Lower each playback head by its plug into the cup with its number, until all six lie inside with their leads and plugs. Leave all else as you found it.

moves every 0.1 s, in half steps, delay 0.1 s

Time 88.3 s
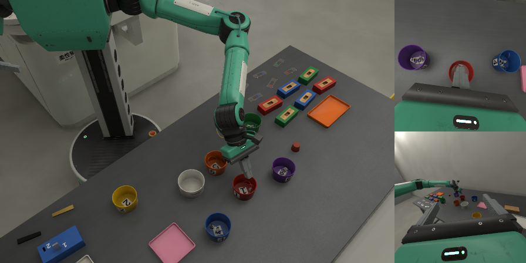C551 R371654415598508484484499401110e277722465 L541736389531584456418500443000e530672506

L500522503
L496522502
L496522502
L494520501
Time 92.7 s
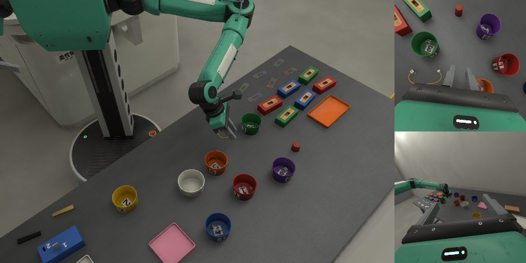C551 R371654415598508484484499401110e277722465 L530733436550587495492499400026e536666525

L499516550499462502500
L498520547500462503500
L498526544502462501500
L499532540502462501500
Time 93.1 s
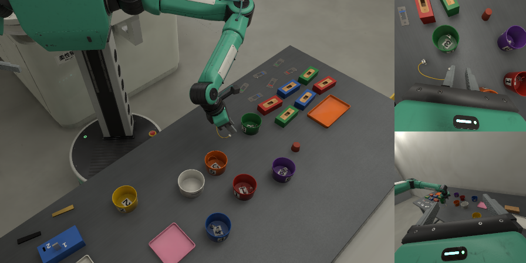C551 R371654415598508484484499401110e277722465 L530738446548587509521499402026e536666527

L497534536500462503500e497506490
L496532530500462503500e497506488
L497528523500464500500e497508485
L498522516500474500500
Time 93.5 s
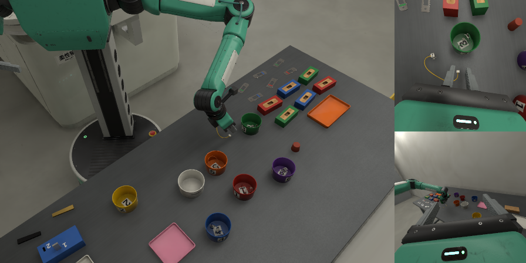C551 R371654415598508484484499401110e277722465 L530745453542588523548500412026e536667526

L497512510500484500500
hold
L498498503500498500500
hold
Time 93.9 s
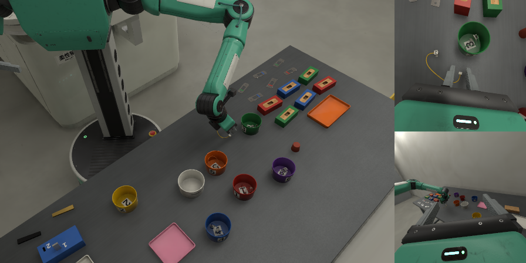C551 R371654415598508484484499401110e277722465 L530748455539588527557500418026e535668525

L499498502
L499500502500500500491
L500512497
L501524496
L501526496
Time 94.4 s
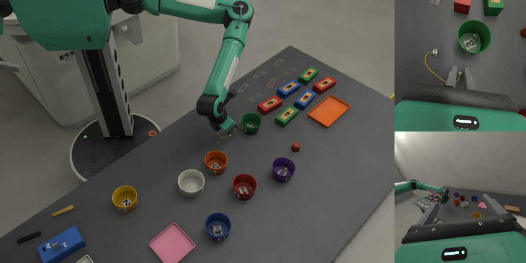C551 R371654415598508484484499401110e277722465 L530750454539588528557500418017e535669524

L500522497
L498512499
L499506502
hold
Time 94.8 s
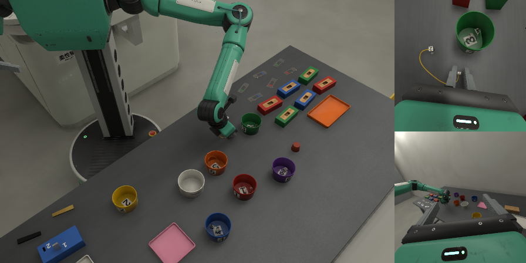C551 R371654415598508484484499401110e277722465 L530755453539588527557500418017e535671522

hold
L498498503499502502483
hold
hold
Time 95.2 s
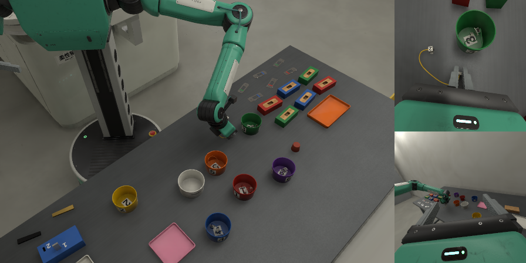C551 R371654415598508484484499401110e277722465 L530755453539588527556500417009e535671523

hold
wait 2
L498476503
L497454508
L495426522
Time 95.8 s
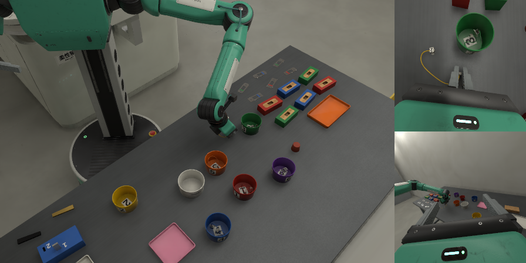C551 R371654415598508484484499401110e277722465 L530752454539588527556500417009e535671523

L494406536
L493402553501508498500
L492408565501518498500
L491412567500526500500
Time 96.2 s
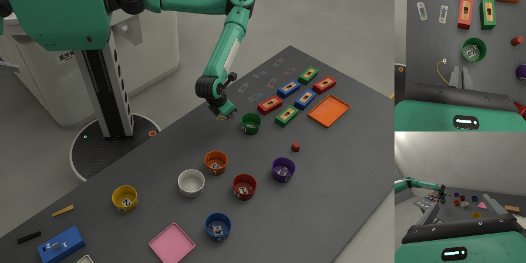C551 R371654415598508484484499401110e277722465 L530733463541588524552500415009e537662533

L490412564500532500500
L489404553500534500500
L486398537501534498500e491472567
L482394513501534498500
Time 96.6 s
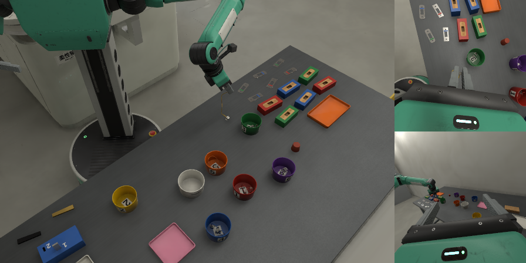C551 R371654415598508484484499401110e277722465 L527710475546588512527499404009e536649556

L476398489500536500500
L463414460500536500500
L446434436501536498500
L433462421501536498500
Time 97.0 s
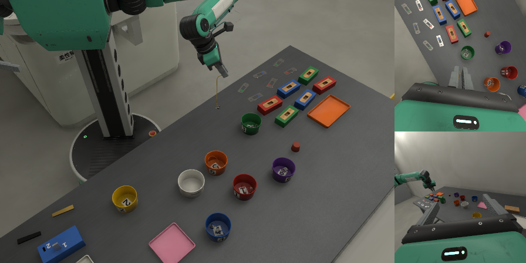C551 R371654415598508484484499401110e277722465 L520692468548587499500499400009e536651552

L426486416500536500500
L425498415498536499500
L425502415498536499500
L423502416498536499500
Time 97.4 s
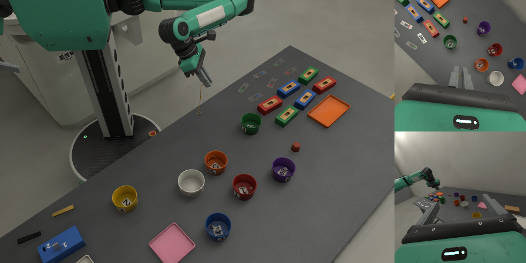C551 R371654415598508484484499401110e277722465 L504691450547587486473499404009e537660529

L423502416498536499500e481528398
L422502415498536499500e474522398
L423502416498536499500
L425502417500536500500
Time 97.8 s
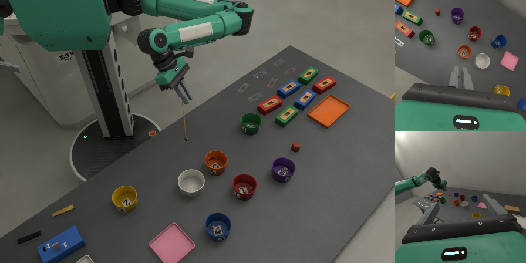C551 R371654415598508484484499401110e277722465 L489691433543587475451499413009e533664512

L425500417498536499500
L422502418498536499500
L422502418497536500500
L423502416497536500500
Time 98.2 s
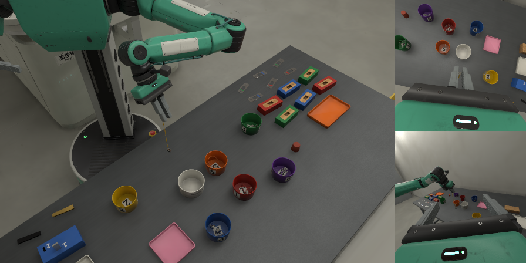C551 R371654415598508484484499401110e277722464 L471692413534587463427499431009e523669489

L425502417498536499500
L424502419498536499500
L425502420498534499500e452498439
L430500424497534500500
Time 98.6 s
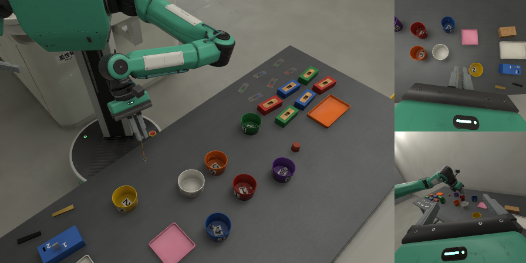C551 R371654415598508484484499401110e277722464 L456693397525586456413500450009e515670478

L437500432499536502500
L445502441500536500500
L453500450498536499500
L463500460497536500500
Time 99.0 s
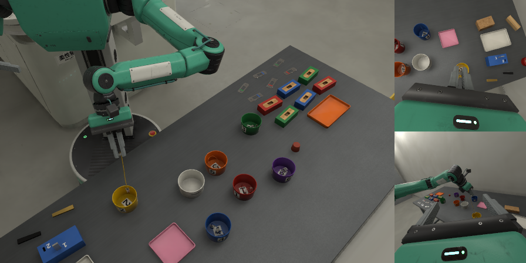C551 R371654415598508484484499401110e277722465 L443693382513586451403500475009e506670468

L470500471497534500500
L481500482500526500500
L490498490500516500500
L495498496500508500500
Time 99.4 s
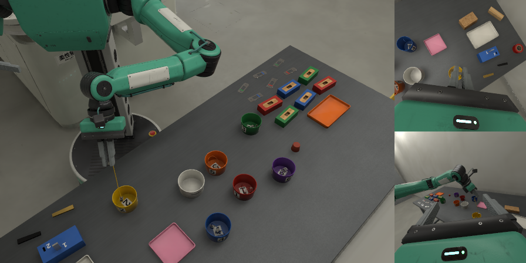C551 R371654415598508484484499401110e277722465 L437694376502586449400500496009e503670465

hold
hold
hold
hold
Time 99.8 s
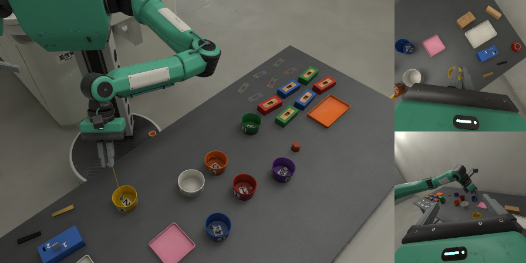C551 R371654415598508484484499401110e277722465 L437694375501586449400500499009e503670465

hold
L500498503
L502498504
hold
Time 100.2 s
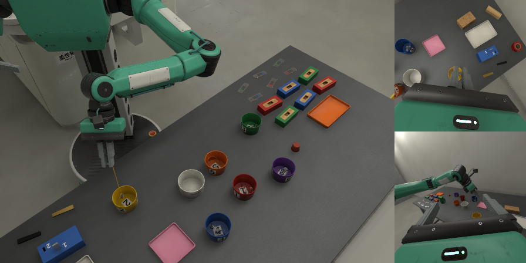C551 R371654415598508484484499401110e277722465 L437694375501586449400500499009e504670466

hold
hold
hold
hold
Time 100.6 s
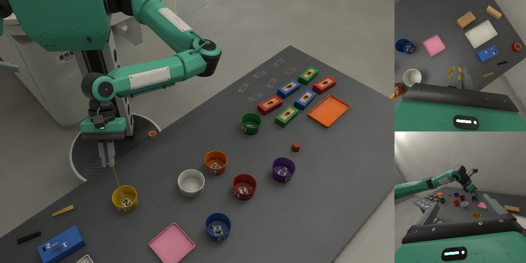C551 R371654415598508484484499401110e277722465 L437694376501586449400500499009e504670466

hold
hold
hold
hold
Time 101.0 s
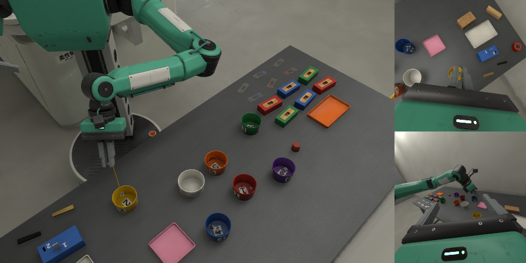C551 R371654415598508484484499401110e277722465 L437694376501586449400500499009e504670466

hold
hold
hold
L494510508499500502500
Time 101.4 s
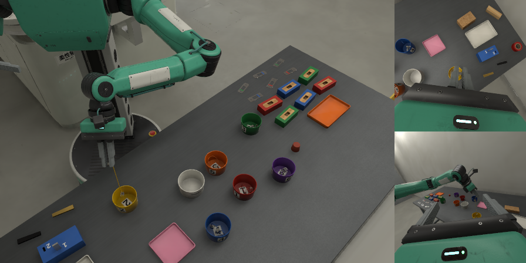C551 R371654415598508484484499401110e277722465 L437694376501586449400500499009e504670466

L490524515
L486542524
L483556528
L484560518
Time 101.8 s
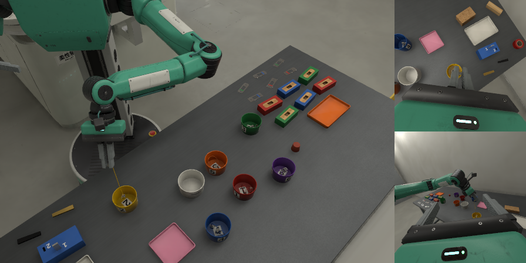C551 R371654415598508484484499401110e277722465 L435701379500586448400500498009e504673467

L488556498
L501544470
L514532444498500499500
L521524435
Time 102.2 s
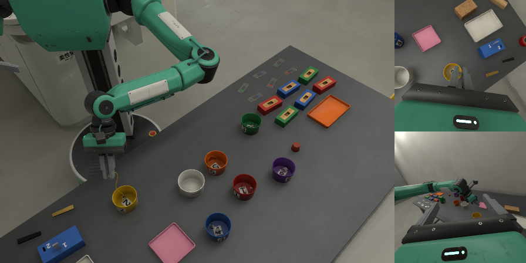C551 R371654415598508484484499401110e277722465 L434712375501586448400500498009e503679467

L523522436
L529520438
L533522442
L539526447
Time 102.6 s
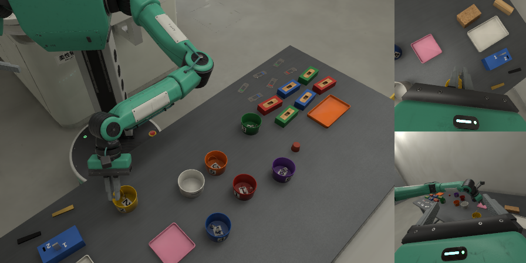C551 R371654415598508484484499401110e277722465 L440719359501586448400500498009e497680463

L543530455
L541534481
L533536511
L518532542
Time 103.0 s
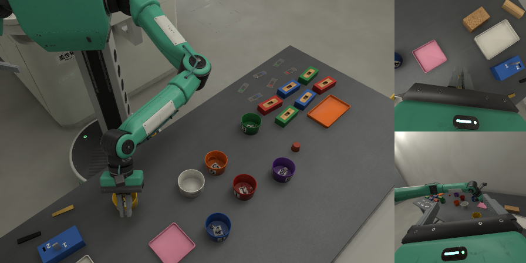C551 R371654415598508484484499401110e276722465 L448727354501585448400500498009e497683464

L503528564e535508533
L488528570e529510531
L478530567
L467534561
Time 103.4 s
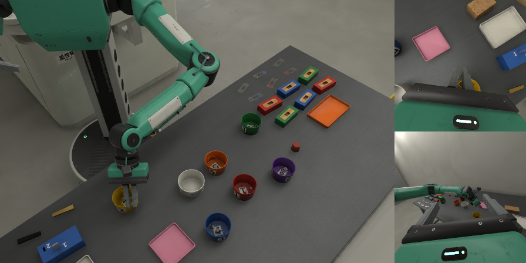C551 R371654415598508484484499401110e276722465 L447733368501585447400500498009e504686471

L462536554
L460542540
L462548526
L473550512
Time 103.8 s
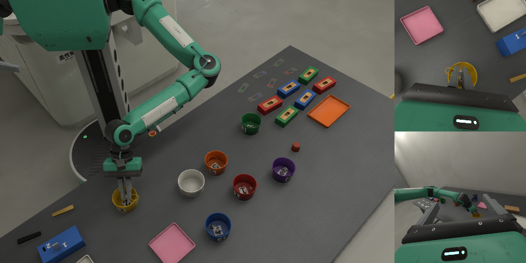C551 R371654415598508484484499401110e277722465 L440742376501585448400500498009e505690473

L487542500
L496530499
L498516499
L499506502
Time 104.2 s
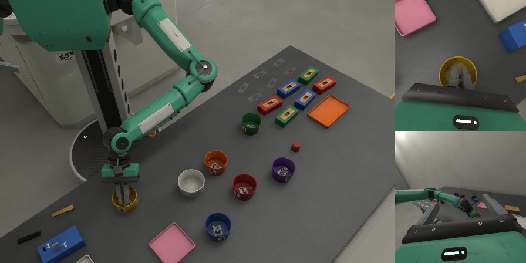C551 R371654415598508484484499401110e277722465 L437750376501585448400500498009e502695473

hold
hold
hold
L502498501500500500510
L500498503500500500508
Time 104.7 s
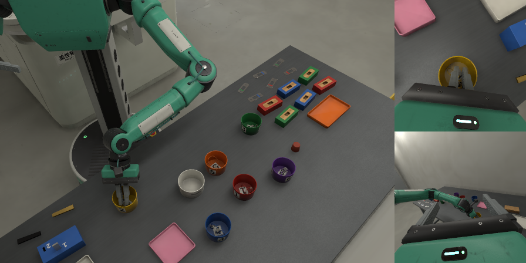C551 R371654415598508484484499401110e277722465 L437751376501585448400500498009e501695473

L499498502
L499498502
L498486509
L500464523
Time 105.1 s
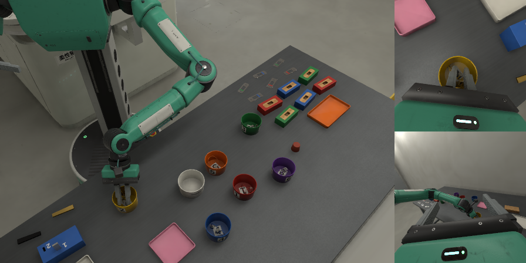C551 R371654415598508484484499401110e277722465 L437751376501585448400500498017e501695473

L499440537500500500503
L499422550e530466511
L498422557500500500506
L497440562
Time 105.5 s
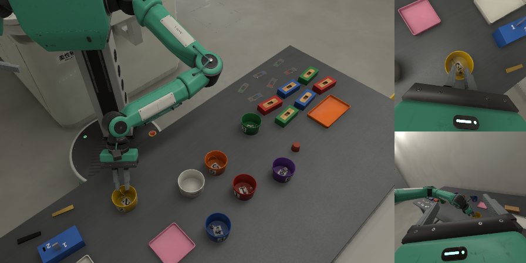C551 R371654415598508484484499401110e277722465 L437737385501585448400500498026e506690476

L497464549
L499486524
L499496507
hold
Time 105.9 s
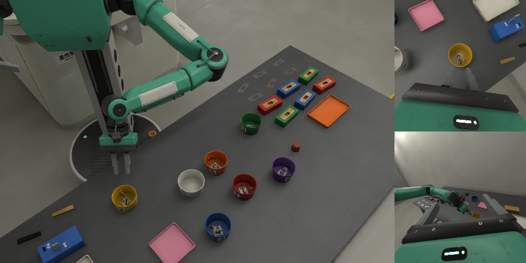C551 R371654415598508484484499401110e277722465 L437731393501585448400500498026e511687479

hold
hold
L500484516502500501512
L498468532503500500539
L499446553503500500500
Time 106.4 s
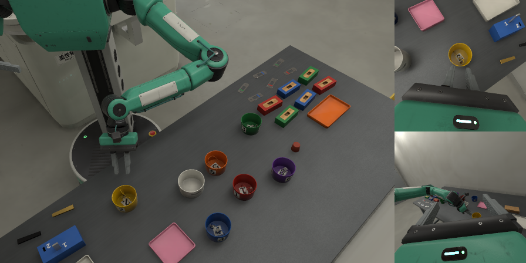C551 R371654415598508484484499401110e277722465 L437729395501586449400500498041e512686480

L499432566504500501519
L499432568506500499500
L498442560506500499500
L498458542
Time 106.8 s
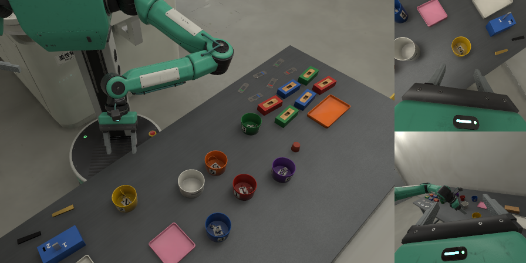C551 R371654415598508484484499401110e277722465 L437717407501587451400500498070e516681483

L500474526503500500500e506482502
L500488513
hold
L498498503
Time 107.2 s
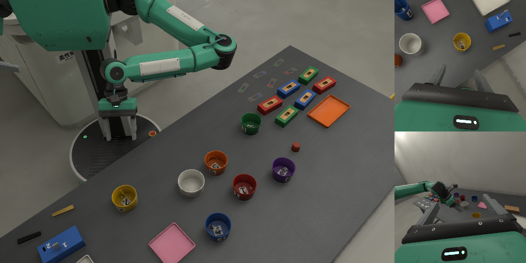C551 R371654415598508484484499401110e277722465 L437711413501588452400500498070e518678484

hold
hold
hold
L499498502
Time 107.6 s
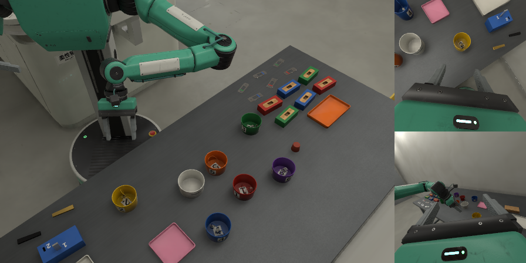C551 R371654415598508484484499401110e277722465 L437711413501588452400500498070e518678484

hold
hold
L499498502
hold
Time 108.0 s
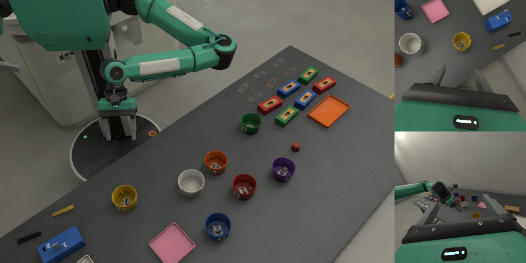C551 R371654415598508484484499401110e277722465 L437711413501588452400500498070e518678484

hold
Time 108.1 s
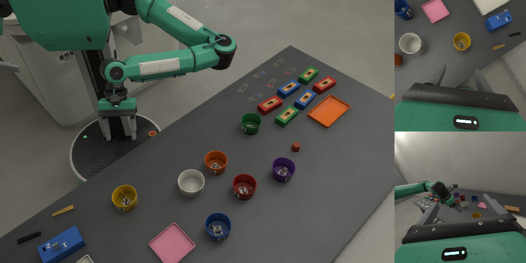C551 R371654415598508484484499401110e277722465 L437711413501588452400500498070e518678484

L499498502
done
